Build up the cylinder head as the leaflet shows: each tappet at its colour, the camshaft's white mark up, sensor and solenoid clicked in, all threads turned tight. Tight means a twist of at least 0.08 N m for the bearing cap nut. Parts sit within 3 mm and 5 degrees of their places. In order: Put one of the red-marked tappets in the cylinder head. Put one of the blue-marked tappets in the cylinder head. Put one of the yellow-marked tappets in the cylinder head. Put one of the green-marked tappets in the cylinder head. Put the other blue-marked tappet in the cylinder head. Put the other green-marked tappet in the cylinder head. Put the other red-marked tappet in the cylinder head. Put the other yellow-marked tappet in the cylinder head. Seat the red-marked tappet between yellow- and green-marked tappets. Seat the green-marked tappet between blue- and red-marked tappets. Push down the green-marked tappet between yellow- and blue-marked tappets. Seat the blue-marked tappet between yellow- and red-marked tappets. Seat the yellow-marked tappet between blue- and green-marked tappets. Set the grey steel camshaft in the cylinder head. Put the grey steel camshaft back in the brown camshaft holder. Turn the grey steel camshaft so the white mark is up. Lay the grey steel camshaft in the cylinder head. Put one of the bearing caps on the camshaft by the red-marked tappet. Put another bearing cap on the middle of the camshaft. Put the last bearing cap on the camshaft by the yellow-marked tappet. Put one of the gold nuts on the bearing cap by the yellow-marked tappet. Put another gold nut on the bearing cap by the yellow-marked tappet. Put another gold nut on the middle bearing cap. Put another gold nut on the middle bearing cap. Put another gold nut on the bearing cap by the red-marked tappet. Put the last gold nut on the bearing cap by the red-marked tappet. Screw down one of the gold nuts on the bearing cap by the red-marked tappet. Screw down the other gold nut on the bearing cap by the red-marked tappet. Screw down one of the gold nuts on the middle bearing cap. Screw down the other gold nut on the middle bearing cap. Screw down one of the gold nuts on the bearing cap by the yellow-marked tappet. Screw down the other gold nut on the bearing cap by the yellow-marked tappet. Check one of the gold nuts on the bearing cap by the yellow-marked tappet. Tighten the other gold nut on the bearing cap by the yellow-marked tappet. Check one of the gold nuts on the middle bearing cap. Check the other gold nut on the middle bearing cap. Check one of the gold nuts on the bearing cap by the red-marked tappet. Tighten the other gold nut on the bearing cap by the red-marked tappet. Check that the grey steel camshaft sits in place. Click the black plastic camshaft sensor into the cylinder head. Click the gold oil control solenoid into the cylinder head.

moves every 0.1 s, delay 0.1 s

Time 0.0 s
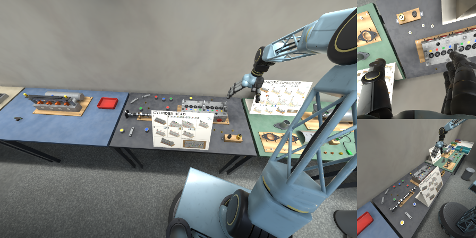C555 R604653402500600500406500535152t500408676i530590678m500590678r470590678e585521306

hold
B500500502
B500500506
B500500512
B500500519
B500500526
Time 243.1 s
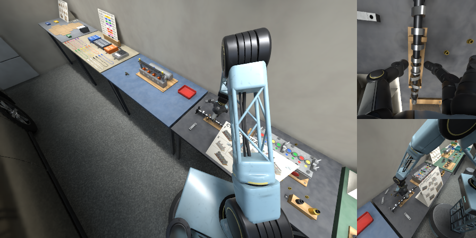C555 R572709401500600500567500574037t500469676i530624657m500529678r470624657e543548340

R476457522t500504500m500495500e479486484
R466469530t500506498i500498502m500490497r500498502
R460486536t500500501i500500499m500499500r500501500
R459500537t500501500i500500499m500499500
R462507534500499500500t500508498i500497503m500489497r500497503
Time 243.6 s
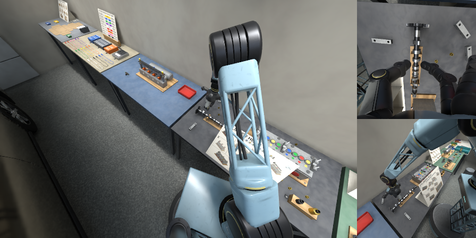C555 R556693416500600500567500574025t500473675i530623658m500521677r470625657e532543334

R467509529t500501500i500501499m500502501r500500499
R474509523r500502498
R480510518
R488511512i500503497
R494511505i500503497r500504496
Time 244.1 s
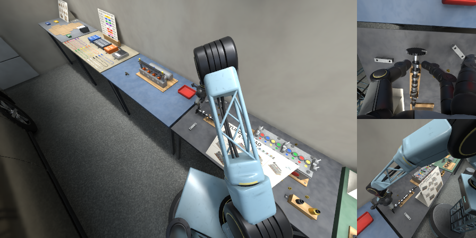C555 R541698429500600500567500575025t500475675i530620661m500523678r470622659e524554340

R498506501i500503497
R500502500
Ri500506495r500504496
hold
Ri500505496
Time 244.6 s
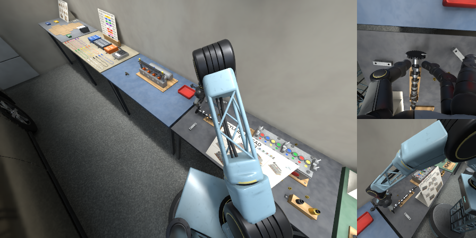C555 R540700430500600500567500575026t500475675i530620661m500523678r470622659e524557342

Ri500503497
hold
hold
R500501500500495500500
R500501500500489500500
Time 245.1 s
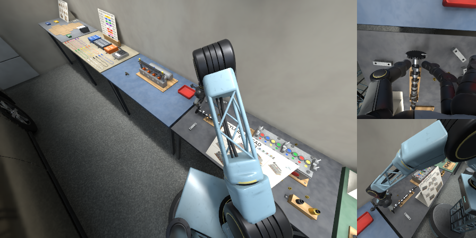C555 R540700430500600500566500575026t500475675i530625657m500523678r470622659e524557342

R500501500500482500500
R500501499500476500500
R501501499500470500500e510498502
R501500500500465500500
R500500500500462500500
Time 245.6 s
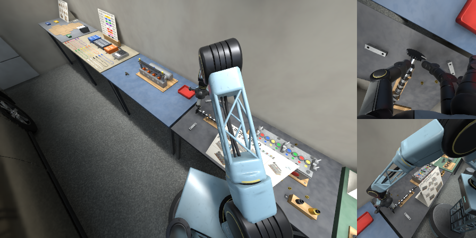C555 R540701430500600500527500596026t500475675i530625657m500523678r470622659e528556343

R501500500500461500500
R501500500500462500500
R500501500500463500500
R500501500500466500500
R501500500500470500500
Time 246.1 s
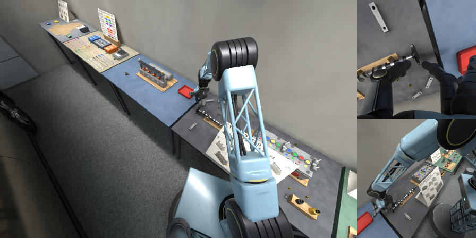C555 R540702430500600500457500590026t500475675i530625657m500523678r470622659e538554344

R500500500500476500500
R500501499500481500500
R500502499500487500500
R501503500499492501500
R504503504495496505500
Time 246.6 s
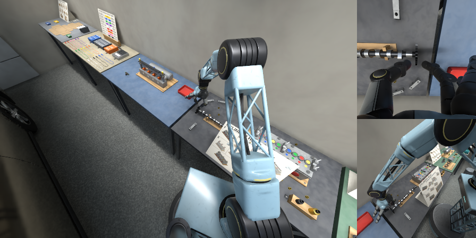C555 R540702430500600500426500568026t500475675i530625657m500523678r470622659e544554344

R508502508490499509500
R510502511487501512500
R509502510486501512500
R508503510486500512500
R508505508487500512500
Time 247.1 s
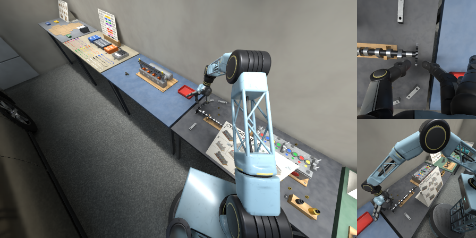C555 R543703434483597480425501566026t500475675i530625657m500523678r470622659e557567352

R504510503492501508500
R498515497
R494515494
R495515495
R498512497
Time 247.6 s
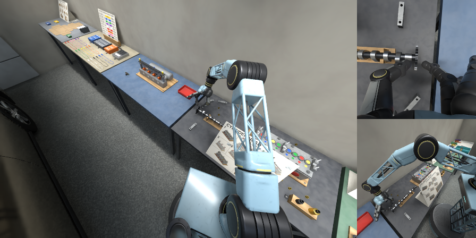C555 R544710434475592471425500566026t500475675i530625657m500523678r470622659e564580358

R498508497t500501501m500498500r500503497
Rt500504501m500495500
Rm500495500
Rt500506500m500495500
R500500500t500506500m500495500
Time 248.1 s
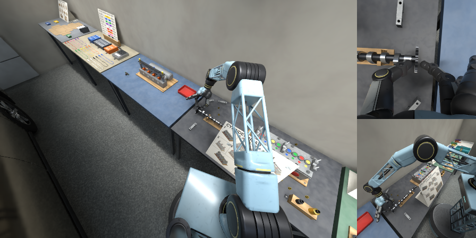C555 R543713433475592471425500566018t500478676i530625657m500519678r470621660e564581358

Rt500506500m500495500
Rt500506500m500495500
Rt500506500m500495500
Rt500506500m500495500
Rt500500499m500498500
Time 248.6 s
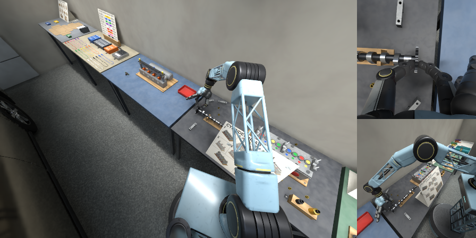C555 R543713433475592471425500566004t500485677i530625657m500513679r470621660e564581358

Rt500506497i500498502m500492496r500502498
Rt500511495i500493506m500484493r500499501
Rt500515494i500493506m500480490r500495504
Ri500492506r500493506
Rt500514494i500492506m500480491r500492506
Ri500492506r500493505
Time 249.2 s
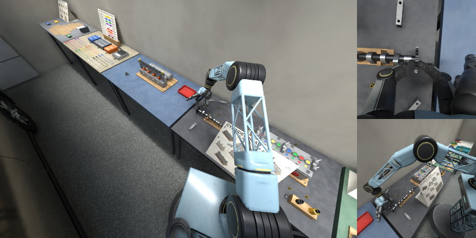C555 R543713433475592471425500566001t500486676i530618663m500511678r470616664e564581358

Ri500492505
Ri500492505r500499501
R498499498505500496500i500492505
R496498496511500491500i500492505e477467488
R494497493513500488500i500493504
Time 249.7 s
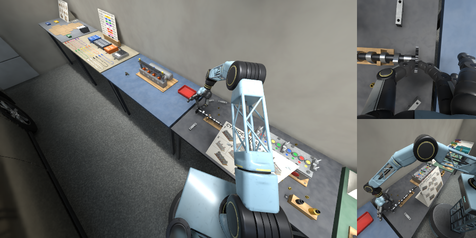C555 R542713432476593474425500566001t500486676i530605671m500511678r470607671e562579357

R494497493513500487500
R495498494514500487500
R494499493514499488500
R494500493513499488500i500498501m500480490
R495500494513500487500
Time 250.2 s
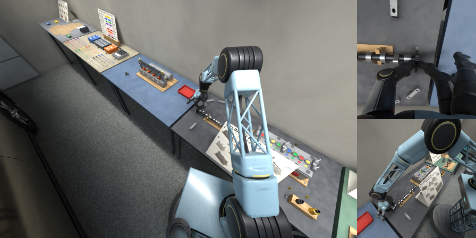C555 R540712430497600498425499566001t500486676i530599675m500511678r470608670e546561349

R495501494513500487500
R494501493512500488500
R496501495508500493500
R498500498t500510495m500485493
Rt500504499m500495498
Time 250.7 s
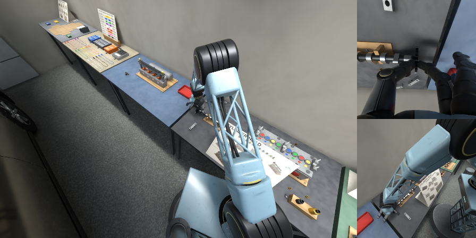C555 R539712428516597519425500566001t500486676i530597676m500511678r470608670e524555341

Rt500499500m500501500
hold
R500500500t500499500
Rm500501500
Rt500497500m500503500
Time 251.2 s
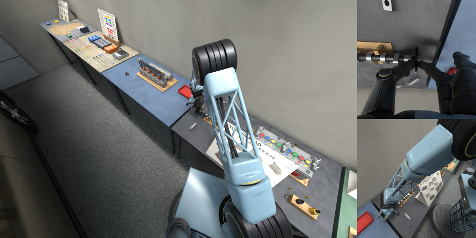C555 R538712428517597519425500566005t500484676i530597676m500513678r470608670e523555341

Rt500493499i500509495m500507499r500505496
Rt500490499i500516490m500509500r500509494
Ri500516490m500508500r500510493
Rt500495500i500516489r500511491
Ri500513490r500508493
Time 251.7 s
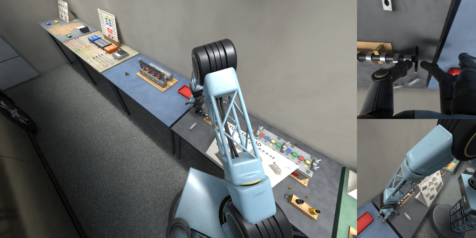C555 R538712428517597519425500566022t500476676i530611668m500521678r470616664e523555341

Ri500509493r500505496
Ri500505496
Ri500502498r500504496
hold
Ri500501499
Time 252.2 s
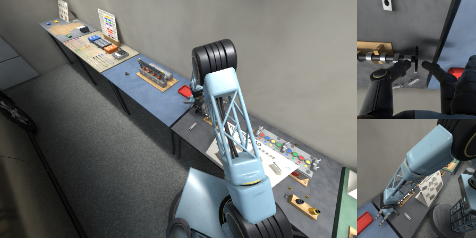C555 R538712428517597519425500566026t500474676i530624658m500523678r470623659e523555341

R501500500499500500500i500504496
R503500502495500504500
R504499505490500509500
R507498507487500512500
R507499506486500513500
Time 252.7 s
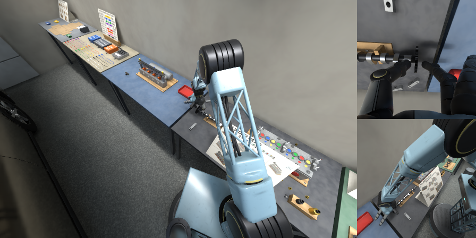C555 R539712429511599512425500566026t500474676i530622659m500524678r470624657e532556344

R505500505486500513500
R506500506487500513500
R507501506487500513500
R506502506486500513500
R505502505486500513500
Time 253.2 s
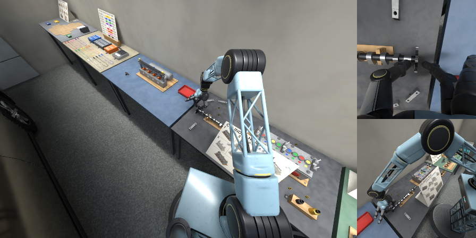C555 R541712431489599488425500566026t500474676i530622659m500524678r470624657e554567353

R505502505487501512500
R504501503492501508500
hold
R500500499
Rt500501500i500503498m500498500
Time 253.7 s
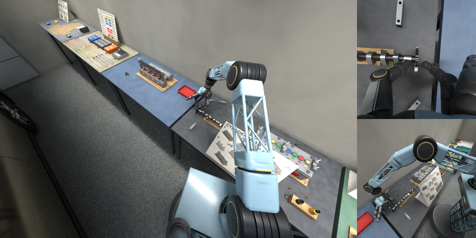C555 R542712433474592471425500566026t500474676i530622659m500524678r470624657e564581358

Rt500505500m500495500
hold
Rt500505500m500495500
Rt500505500m500495500
Rt500505500m500495500
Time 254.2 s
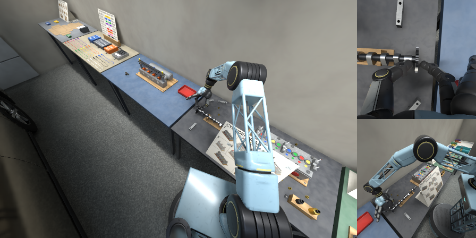C555 R543713433474592471425500566017t500479676i530624657m500519678r470624657e565581358

Rt500505500m500495500
Rt500505500m500495500
Rt500505500m500495500
Rt500505500m500500499
Rt500502499i500499501m500495498
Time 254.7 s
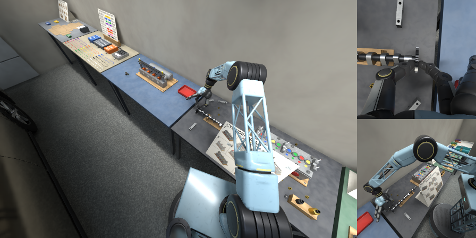C555 R543713433474592471425500566004t500485676i530625657m500513679r470624657e564581358

R500500500t500506496i500494505m500487494r500495505
Rt500511495i500493506m500479491r500493506
Rt500512494i500492506m500479490r500493506
Ri500492506m500480491r500492506
Ri500492506m500481491r500492506
Ri500492505r500492506
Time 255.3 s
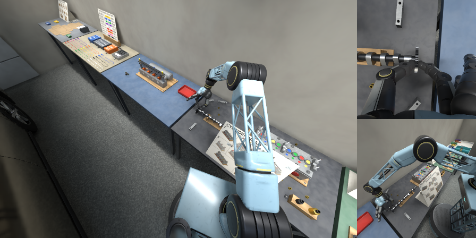C555 R542713433474592471425500566001t500486675i530615664m500511678r470617664e564581358

Ri500492505r500492505
Ri500492505r500492505
R500499500501500499500i500492505r500494504
R498498498505500495500i500492504r500494503
R496497495510500490500i500493503r500496502
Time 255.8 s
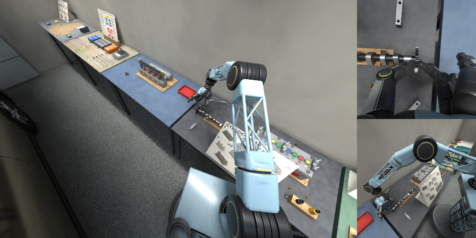C555 R542713433474592472425500566001t500486675i530603672m500511678r470605672e564581358

R495497494513500488500
R495497494513500488500i500497502r500497501
R495498494513499488500
R494498493514499488500i500498501r500497501
R494499493514500488500r500496501
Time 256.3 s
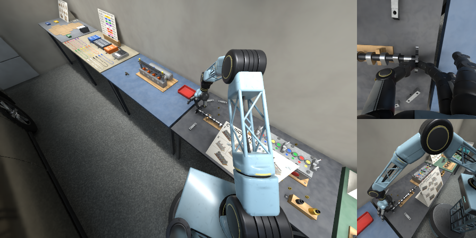C555 R541712431493599493425500566001t500486675i530596676m500511678r470598675e551564351

R494500493513500487500
R495500494513500487500
R495500494512500488500
R496500496508500492500
Rt500509497m500485494
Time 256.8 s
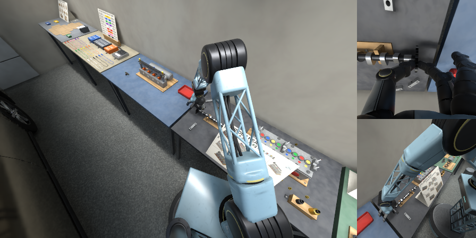C555 R539712428514598517425499567001t500486675i530594676m500511678r470594676e528555342

Rt500503499m500495498
Rt500500499m500501500
Rt500500499
Rt500499500m500501500
hold
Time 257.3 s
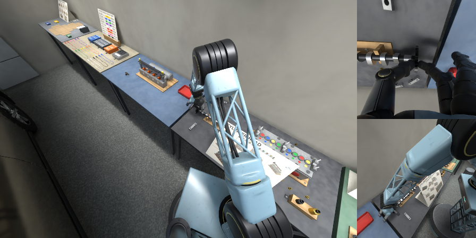C555 R538712428517597519425500566005t500485675i530594676m500513678r470594676e524555341

Rt500497500i500504498m500504500r500504498
Rt500492500i500513494m500508500r500512494
Rt500489500i500517491m500510500r500516491
Rt500493500i500516490m500507500r500520488
Ri500513490r500514491
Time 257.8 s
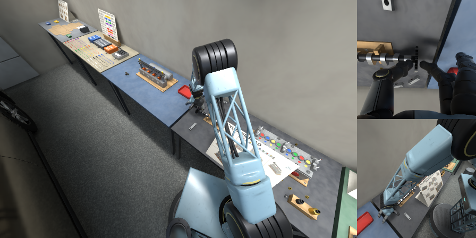C555 R538712428517597519425500566018t500478675i530606671m500520678r470604671e523555341

Ri500513490r500510493
Ri500510492r500508494
Rr500506495
Rr500504497
Ri500501499
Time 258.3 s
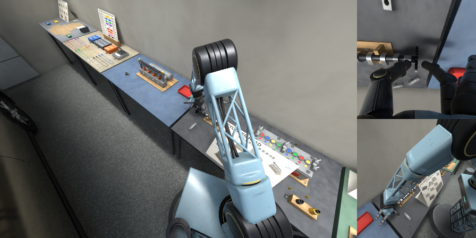C555 R538712428517597519425500566025t500475675i530623658m500523678r470623658e523555341

hold
R500499500
R499495499
R499489497
R498485496
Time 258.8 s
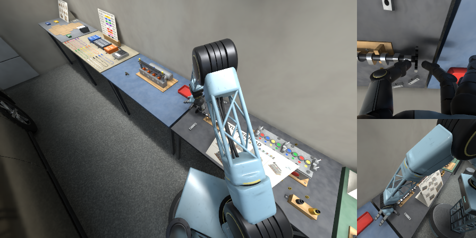C555 R538711428517597519425500566025t500475675i530624657m500523678r470625657e523555340

R498484497499500501500
R501484502494500505500
R505486506489500509500e541498510
R510492508487500512500e547507516
R508497508488500512500e545514517
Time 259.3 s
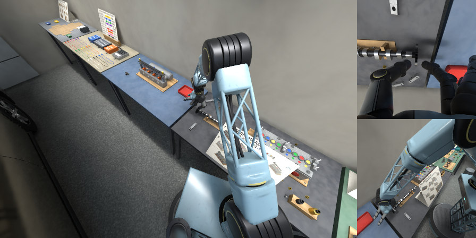C555 R538703428511599512425500566025t500475675i530624657m500523678r470625657e532550340

R505500506492500508500
hold
hold
hold
R501500500
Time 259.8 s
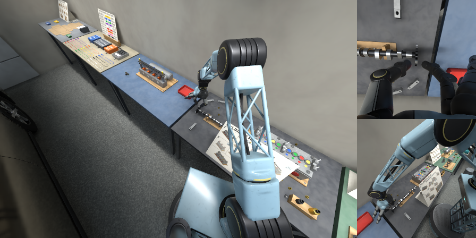C555 R540703430500600500425500566025t500475675i530624657m500523678r470625657e544554345

hold
hold
hold
hold
hold
R497500496505500495500
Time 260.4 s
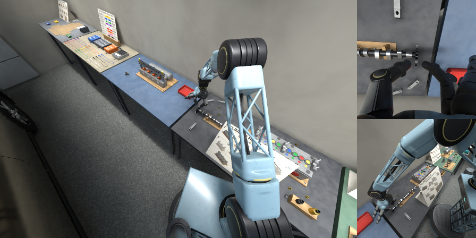C555 R540703430500600500425500566025t500475675i530624657m500523678r470625657e544554345

R493501492511500490500
R489501489513500488500
R491502491513500489500
R497508496508500493500e469500492
R500513500e489508503
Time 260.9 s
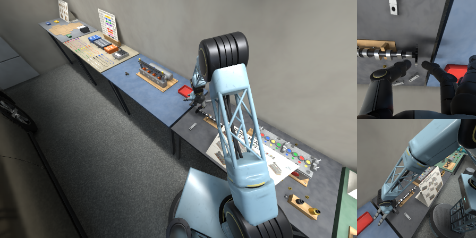C555 R537704427516597518425499566025t500475675i530624657m500523678r470625657e527549338

R503516504
R503516503
R502512502
R502509501
hold
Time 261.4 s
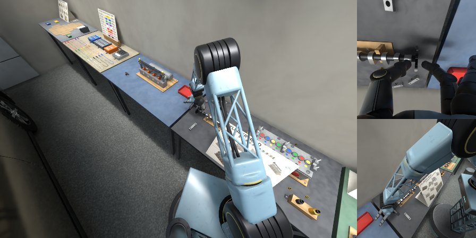C555 R538712428517597519425500566025t500475675i530624657m500523678r470625657e525554341

hold
Rt500501500m500498500
Rt500504500m500495500
hold
R500500500t500504500m500495500
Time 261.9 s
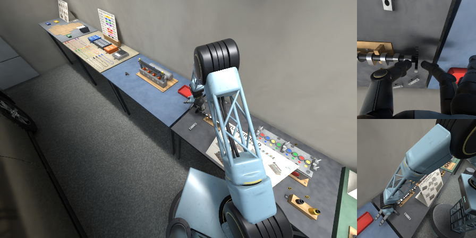C555 R538712428517597519425500566021t500477675i530624657m500520678r470625657e525555341

Rt500504500m500495500
Rt500504500m500495500
Rt500504501m500495500
Rt500504501m500495500
Rt500504500m500495500
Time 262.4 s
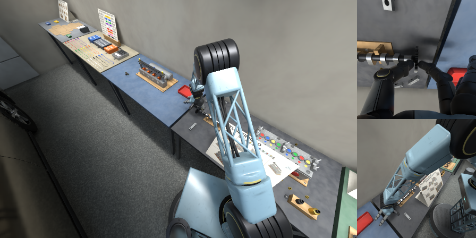C555 R538712428517597519425500566008t500482676i530624657m500513678r470625657e525555341

Rt500505500m500499500
Rt500503500
Rt500505498i500498502m500491496r500499501
Rt500509496i500493506m500483493r500495504
Rt500513494i500493506m500478490r500491507
Ri500492506r500492506
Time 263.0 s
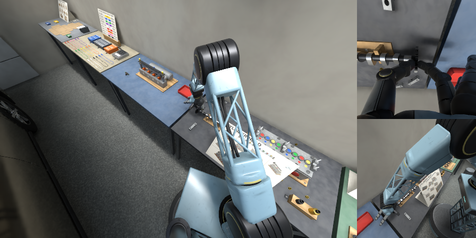C555 R538712428517597519425500566002t500486676i530620661m500511678r470621660e525555341

Rt500513494i500492506m500479490r500492506
Ri500492506r500492505
Ri500492505r500492505
Ri500492505r500492505
R501499500i500492505r500492505
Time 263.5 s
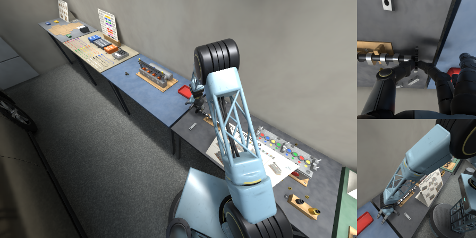C555 R538712428517597519425500566001t500486676i530608669m500511678r470608669e525555341

R503499502495500504500i500492505r500492505
R505499504489500509500i500493504r500491504e542506514
R507499506486500512500e550511517
R506499506486500513500r500495502e550516517
R506500506487500513500
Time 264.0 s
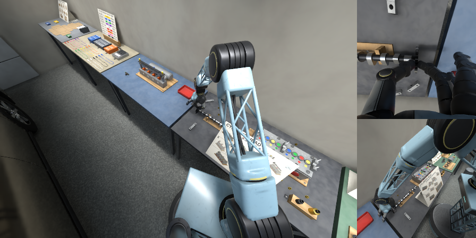C555 R539712429505600504425501566001t500486676i530599675m500510678r470596675e538558346

R507500506487500513500
R506501506486500513500
R506502506486500513500
R506502506486500513500
R506502506487500512500
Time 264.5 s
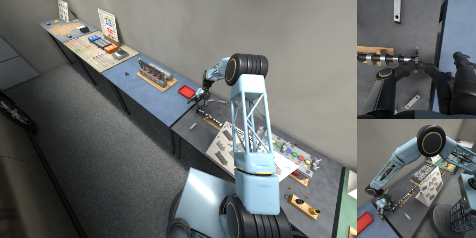C555 R542712432482596479425500566001t500486676i530598675m500510678r470595676e559571355

R504502504492500507500
R501501501497500503500t500510496m500484493
Rt500503499m500494498
Rt500499500m500501500
hold
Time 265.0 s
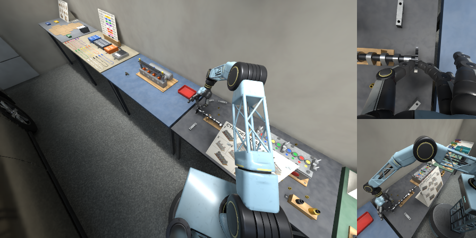C555 R543713433474592470425500566003t500485676i530598675m500511678r470595676e565582359

R500500499t500499500m500501500
hold
Rt500497500m500502500
Rt500493499i500509495m500508499r500510495
Rt500490499i500515491m500511499r500517491
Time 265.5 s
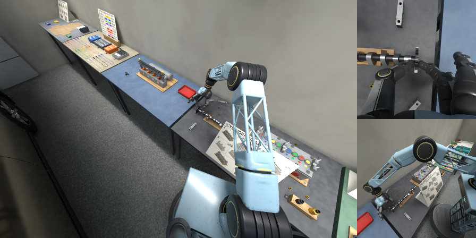C555 R543713433474592470425500566008t500483676i530598675m500514678r470595676e565582359

Rt500493500i500520487m500509500r500517490
Rr500516489
Ri500510492r500513490
Ri500506494r500510493
Ri500505496r500506495
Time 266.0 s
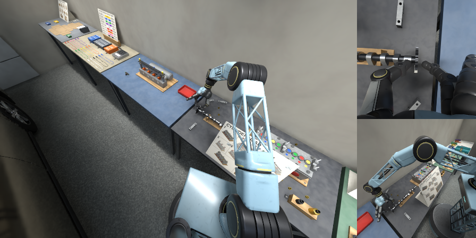C555 R543713433474592470425500566025t500475676i530620661m500524678r470620661e565582359

Ri500505496r500503498
hold
Ri500503497r500504496
R500500500501500499500r500503497
R498499498506500495500
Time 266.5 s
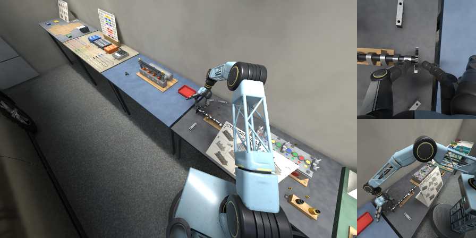C555 R543713433474592470425500566025t500475676i530624657m500524678r470623659e565582359

R496498495511500491500r500503497
R494496494513500488500
R495497494513500487500
R495498495514500488500
R496498494514500488500
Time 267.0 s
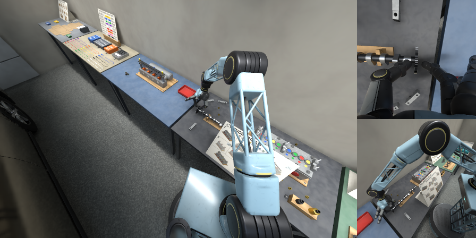C555 R541712431491599489425500566025t500475676i530625657m500524678r470622659e556568353

R496498494514500487500
R494499494514500487500
R494500494514500487500
R495500495513499488500
R497500497508499493500
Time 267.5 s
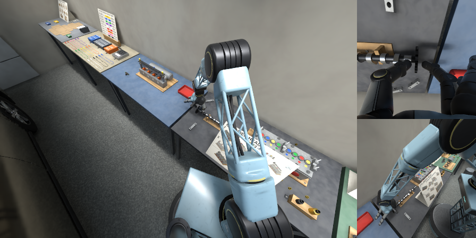C555 R539712428513598515425500567025t500475676i530625657m500524678r470622659e534556344

R499500499503500497500
hold
Rt500502500m500498500r500503497
Rt500505500m500495500
hold
